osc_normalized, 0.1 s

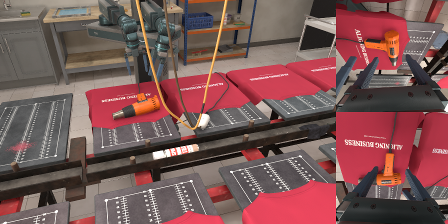R 376 296 190, -7 7 -100, -70 70 10, 80. L 416 420 201, 26 -19 -95, 58 81 0, 80. Camera 1366 1064 741, -72 -43 -55, -50 87 -2

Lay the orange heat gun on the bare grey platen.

[0.003, 0.001, -0.065, 0.000, 0.000, 0.000, -1.00, 0.000, 0.001, -0.066, 0.000, 0.000, 0.000, -1.00]
